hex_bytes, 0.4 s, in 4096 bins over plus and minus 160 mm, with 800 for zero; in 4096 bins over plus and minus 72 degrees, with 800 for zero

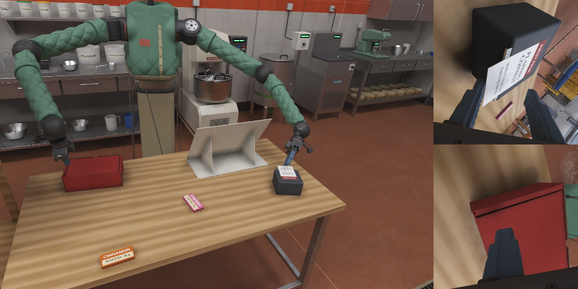R -616 697 1036, -9 95 30, -25 -31 92, 0. L 398 743 1187, -42 58 -69, 0 -76 -65, 49. Base. Camera 841, 3 48 88, 100 -6 0

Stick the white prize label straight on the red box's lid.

800800800800800800FFF8048047FE7FD7FB7FDE00800800800
